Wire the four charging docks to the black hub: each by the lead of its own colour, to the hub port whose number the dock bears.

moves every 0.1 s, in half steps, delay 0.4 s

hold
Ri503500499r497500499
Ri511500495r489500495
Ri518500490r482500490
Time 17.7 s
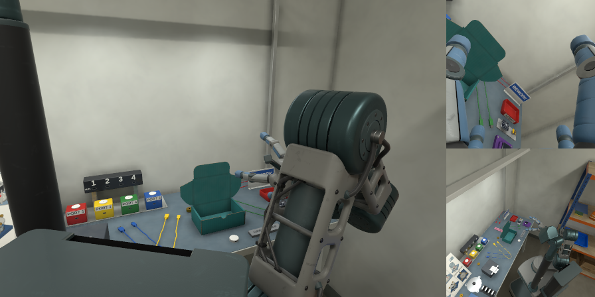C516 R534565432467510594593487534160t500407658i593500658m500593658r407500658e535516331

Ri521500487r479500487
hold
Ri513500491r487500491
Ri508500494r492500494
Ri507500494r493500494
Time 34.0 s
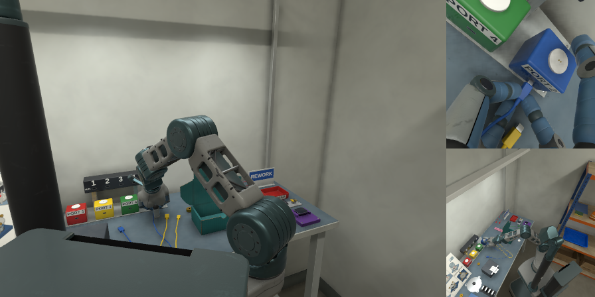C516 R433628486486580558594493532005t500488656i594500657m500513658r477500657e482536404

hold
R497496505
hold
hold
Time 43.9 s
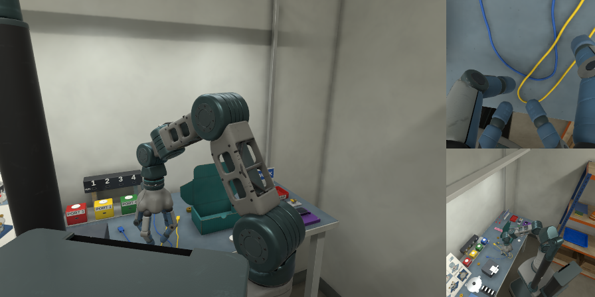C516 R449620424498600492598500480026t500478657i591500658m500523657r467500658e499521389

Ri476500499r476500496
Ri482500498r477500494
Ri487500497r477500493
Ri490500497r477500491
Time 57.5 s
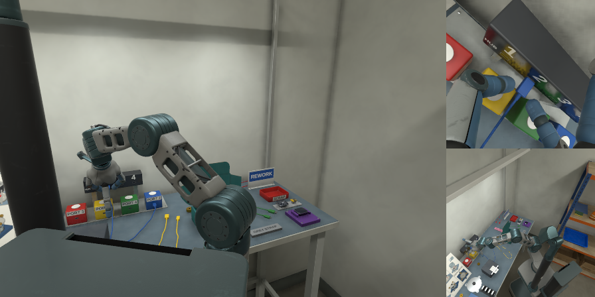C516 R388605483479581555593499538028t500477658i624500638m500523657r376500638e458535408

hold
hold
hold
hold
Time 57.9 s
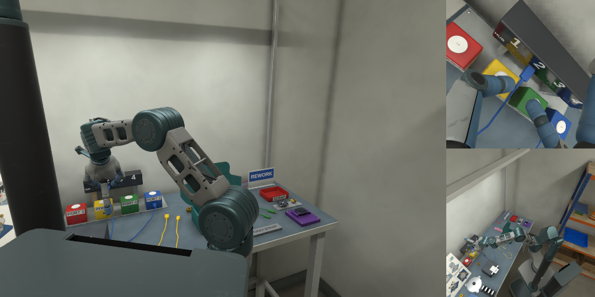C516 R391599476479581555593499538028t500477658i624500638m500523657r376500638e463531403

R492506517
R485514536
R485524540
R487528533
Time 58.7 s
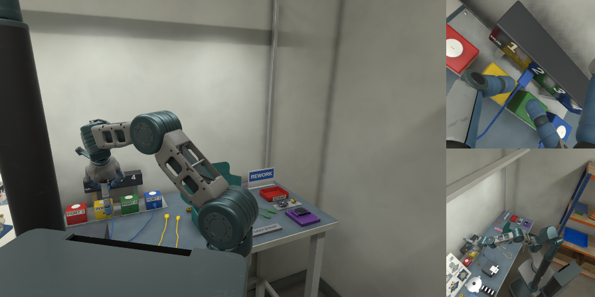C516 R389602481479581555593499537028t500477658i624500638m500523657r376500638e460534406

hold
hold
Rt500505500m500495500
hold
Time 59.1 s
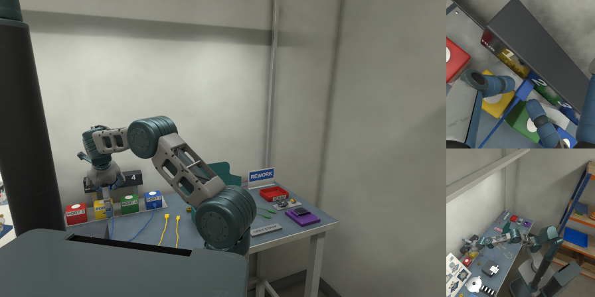C516 R388607485479581555593498537028t500477658i624500638m500523657r376500638e457537409

Rt500505500
Rt500505500m500495500
Rt500505500m500495500
Rt500505500
Rt500502499m500498499
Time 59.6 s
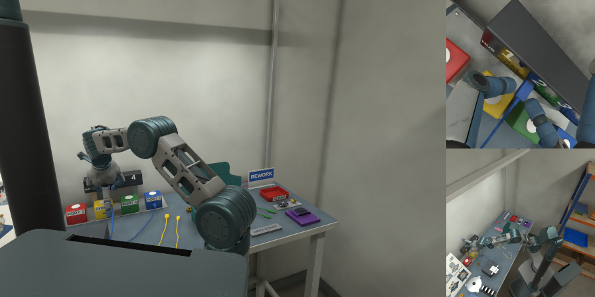C516 R388607485479581555593499537020t500481658i624500638m500520657r376500638e457537409

Rt500515491i498500502m500478487r503500503
Rt500528481i495500505m500460469r505500504
Rt500535472i493500506m500451453r507500506
Ri493500506r507500505
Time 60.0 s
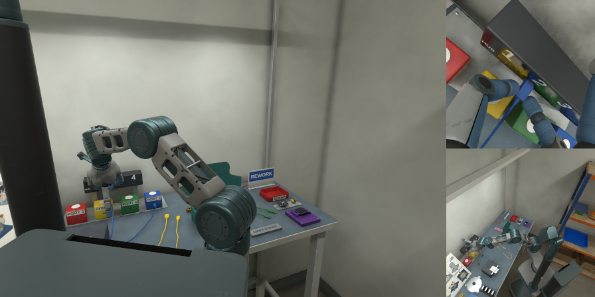C516 R388607485479581555593499537013t500485658i624500638m500517658r376500638e457537409

Rt500533474i493500506m500452454r507500505
Rt500532475i493500505r507500505
Ri493500505r507500505
Ri494500504r507500505
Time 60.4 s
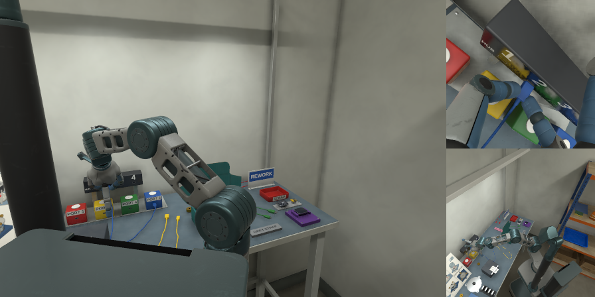C516 R388607486479581555593499537009t500488656i619500642m500515657r381500642e457537409

Ri493500504r507500504
R501500502i494500504r507500504
R499500504i494500504r508500504
R496500507i494500503
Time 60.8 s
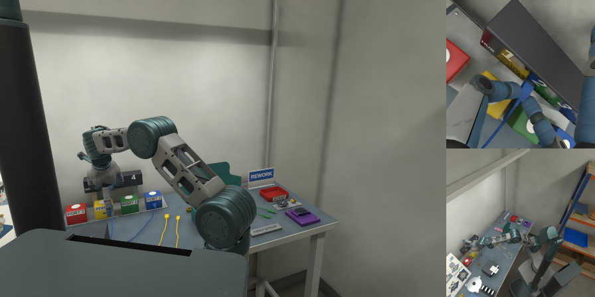C516 R388607486479581555593499537008t500488656i611500648m500515657r389500648e457537410

R495500512i498500501r505500503
R496498514
R494498514i498500501r503500502
R496500514
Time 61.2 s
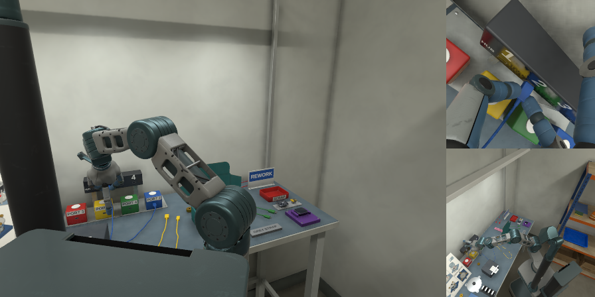C516 R388607486479581555593498537008t500488656i605500653m500515657r397500653e456538410

R496500514
hold
hold
R498500507
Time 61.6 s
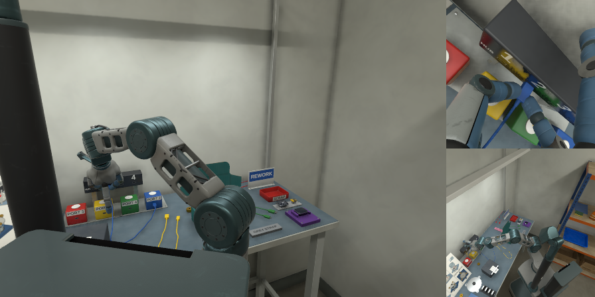C516 R387607486480581554593498537008t500488655i603500654m500515657r401500655e456538410

R501500502
R502500499
R503500497
R503500495
hold
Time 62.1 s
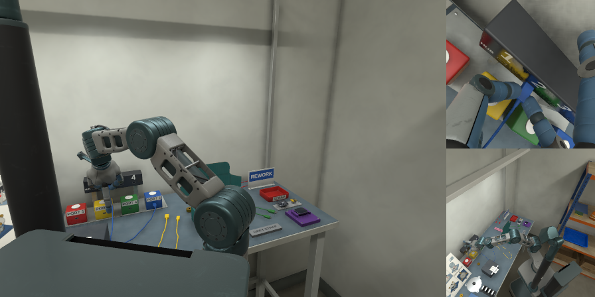C516 R387607486479581555593498537008t500488655i601500655m500515657r402500656e456538410

R503500497
hold
Ri499500500m500452455
Rt500523483i505500497m500461469r493500497
Rt500505496i514500491m500485490r485500491
Rt500491502i519500487m500505500r481500488
Rt500489502i517500488m500508501
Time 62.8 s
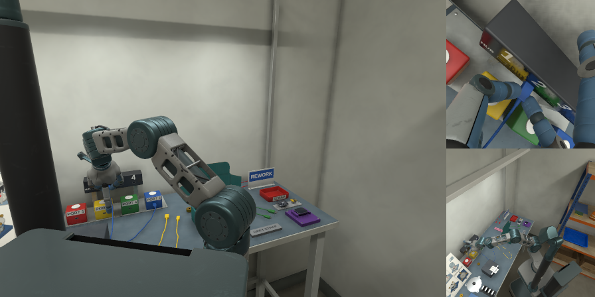C516 R387607486479581555593499537008t500488655i601500655m500515657r402500656e457537410

Rt500490502i512500491m500510501r487500490
Rt500494501m500507501r490500492
Rt500499500i504500496m500502500
Rt500501500i502500498
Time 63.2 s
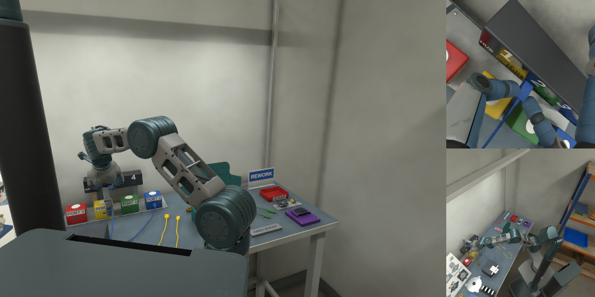C516 R388607486479581555593499537014t500483656i614500646m500516656r388500647e457537410

hold
R499498498t500501500
R503486491
R507474481
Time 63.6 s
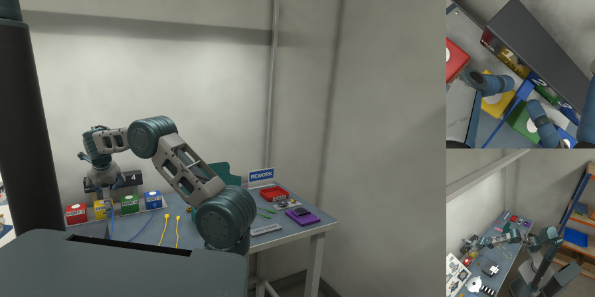C516 R388607485479581555593499537030t500476658i623500639m500524657r376500638e457537409

R512466471
R513464467
R513474467
R512486471
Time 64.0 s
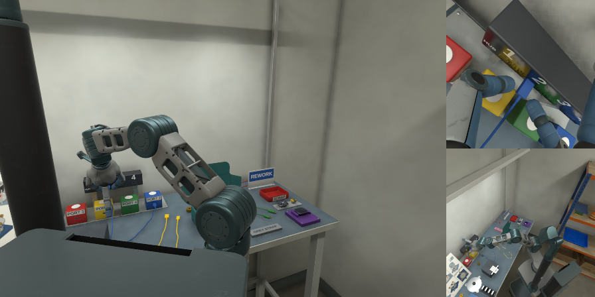C516 R388605484479581555593499537028t500477658i624500638m500523657r376500638e457537409

R508496483
hold
R500500500
hold
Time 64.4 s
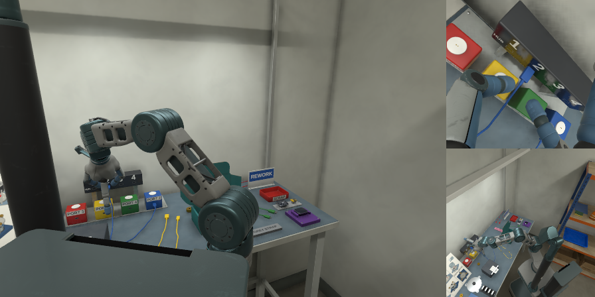C516 R391599477479581555593499537028t500477658i624500638m500523657r376500638e462531403

Rt500501500i494500505m500499500r497500497
Ri481500514
hold
Ri479500513
Ri478500511
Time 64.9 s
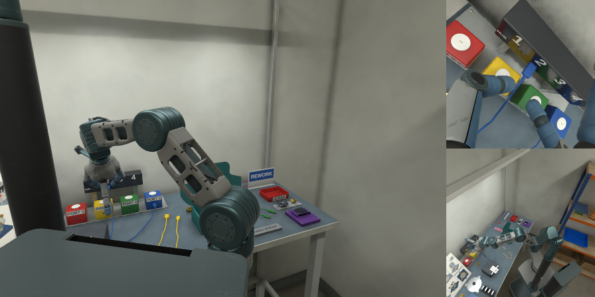C516 R392599476479581555593499537028t500477658i624500638m500523657r376500638e463531403

Ri477500510
Ri477500508
Ri476500507
Ri476500505
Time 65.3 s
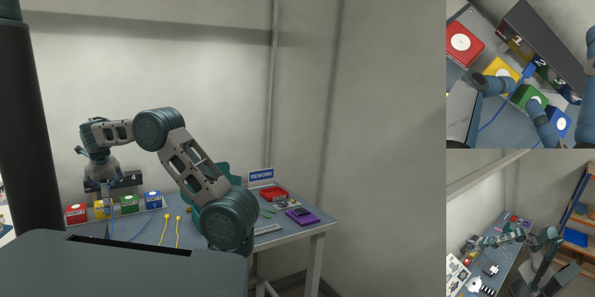C516 R392599476479581555593499537026t500478658i606500651m500523657r373500635e463531403

Ri476500503
Ri476500502
Ri476500500
Ri478500498
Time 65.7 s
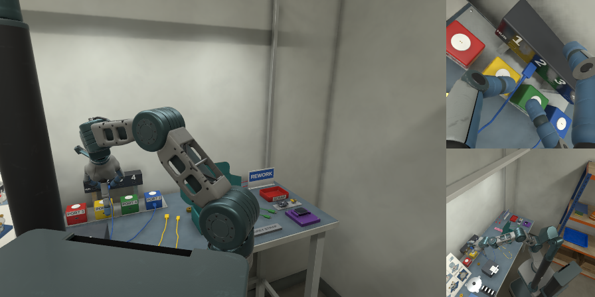C516 R391599476479581555593499537026t500478658i580500662m500523657r373500635e463531403

R504500499i484500498
R518500499496502501500i489500497
R537500499493504504500i491500497
R567498501491506505500i493500497
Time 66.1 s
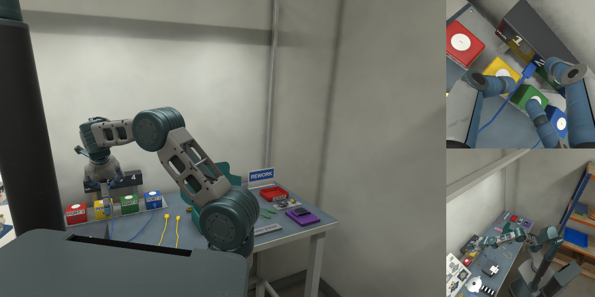C516 R391599476479581555593499537026t500478658i549500665m500523657r373500635e463531403

R590498501492506507500i493500496
R606500498493510506500i493500496
R616506497493512504500
R615518500489514497500
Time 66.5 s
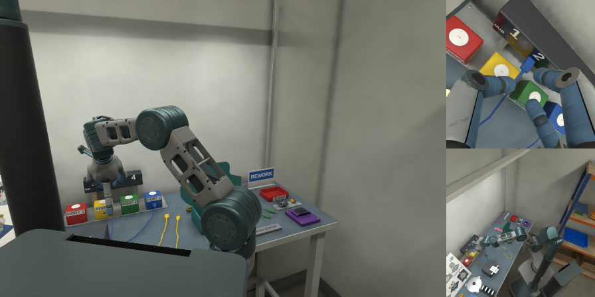C516 R397599476479582553593501536026t500478658i534500662m500523657r373500635e470528402

R611532501481516493500
R599552502469516486500
R587566504459516483500
R564566504459512483500e489534555
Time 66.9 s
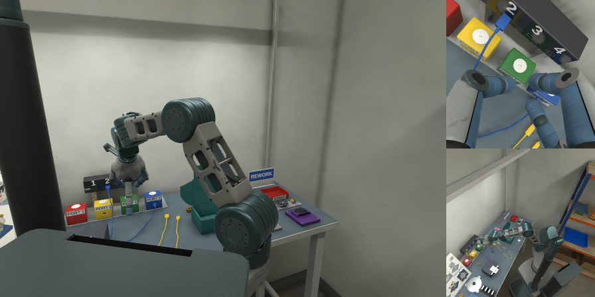C516 R420600475480584550596506528026t500478658i527500658m500523657r373500635e486523398

R545552503462510484500
R530534502471506488500
R515520502483504492500
R506510500493502496500
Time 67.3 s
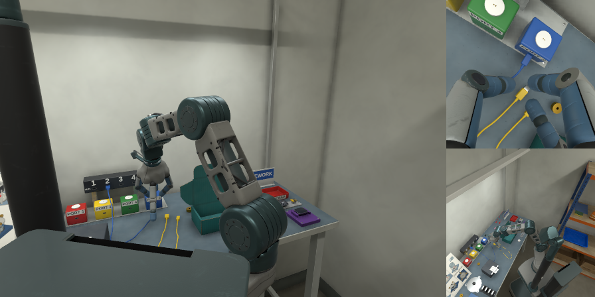C516 R439610475492594534598502517026t500478658i526500658m500523657r373500635e489524402

hold
R500500500
hold
R500502500r498500498
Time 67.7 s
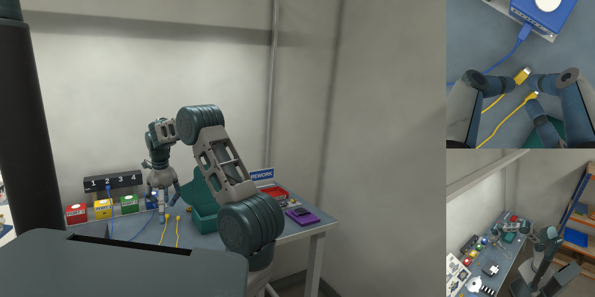C516 R446618475502599514599497512026t500478658i526500658m500523657r373500635e486530412

R500516500500498500500
R500532500500496500500
R499540498500496500500r498500498
R499540498500496500500
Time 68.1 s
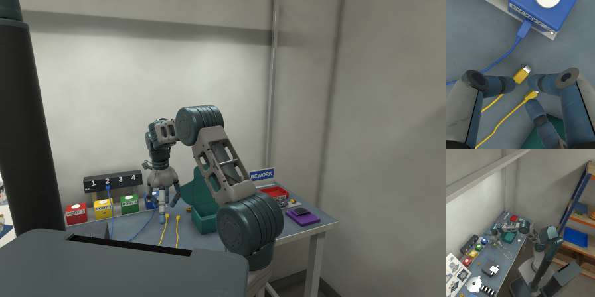C516 R446619475502599513599496512026t500478658i526500658m500523657r373500635e486530412

R499534498
R500526500r498500498
R500518500
R501512502
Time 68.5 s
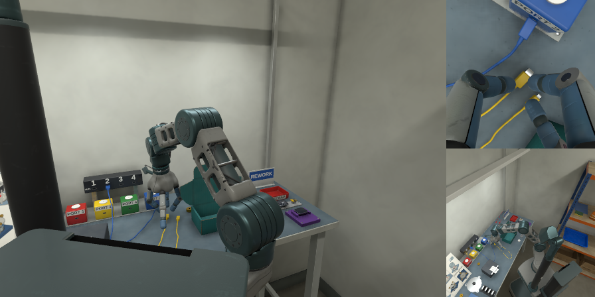C516 R446625475502599513599496514026t500478658i526500658m500523657r371500633e485533414

R499506504
R500504506
R499504504498498501500
hold
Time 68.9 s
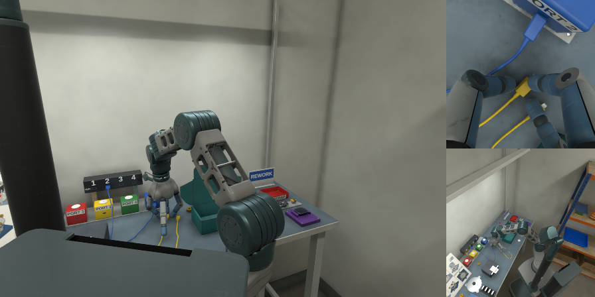C516 R446630475502599513599496515026t500478658i526500658m500523657r369500631e484534415

R500502500500500500500
hold
Rt500503500m500498500
hold
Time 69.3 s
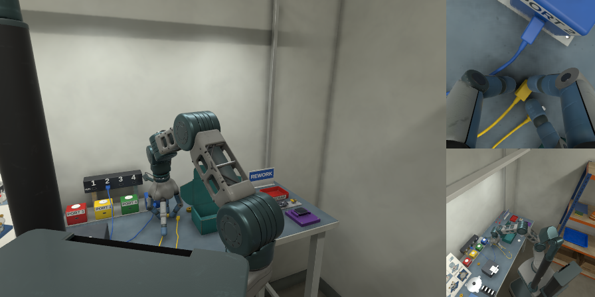C516 R446631476502599513599496516026t500478657i525500657m500523657r369500631e484535416

Rm500498500
Rt500500501m500498500
Rt500501500m500498500
Rm500498500
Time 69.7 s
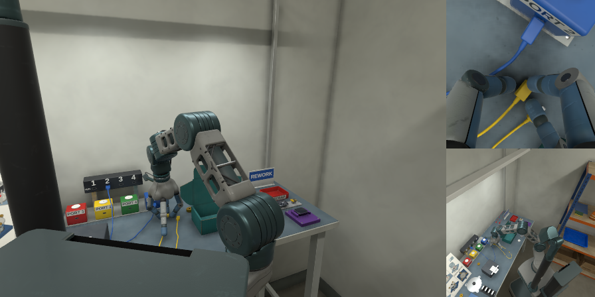C516 R446631476502599513599496515025t500478657i525500657m500522657r369500631e484535415

Rt500501500m500498500
Rm500498500
Rm500498500
Rm500498500
Rm500498500
Rt500500501m500498500
Rm500498500
Rt500503500m500498500
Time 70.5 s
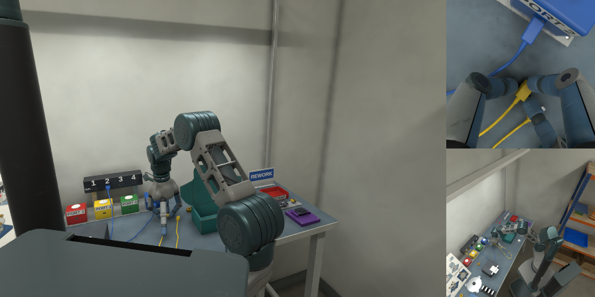C516 R446631476502599513599496515017t500482658i525500657m500518657r369500631e484535415

Rt500503500m500498500
Rm500498500
Rt500503500
Rt500504500
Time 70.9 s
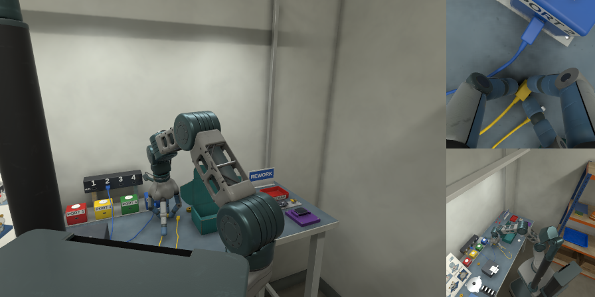C516 R446631476501599513599497515015t500482658i525500657m500516658r369500631e484535415

Rt500505499m500497499
Rt500506498
Rt500506497m500496499
hold
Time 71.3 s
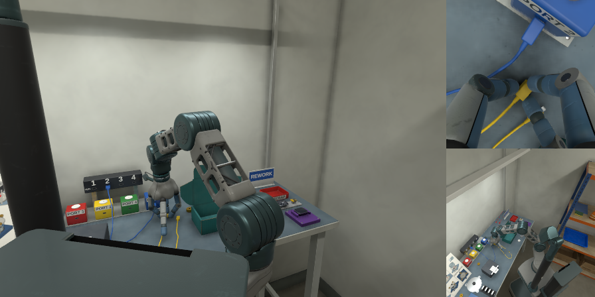C516 R446631476501599513599497515014t500484659i525500657m500516658r369500631e484535415

hold
Rt500500499
R502496499m500494498
R502482499t500499499
